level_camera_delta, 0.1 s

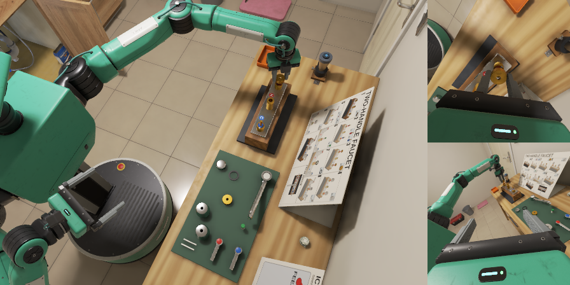R -337 757 248, 61 35 71, 68 23 -69, 110. L 182 983 752, 0 100 -1, 99 0 14, 36. Base. Camera 1937, -7 90 44, 100 7 0

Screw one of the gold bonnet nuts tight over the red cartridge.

R500500500 L500502500500500500490 B500500500
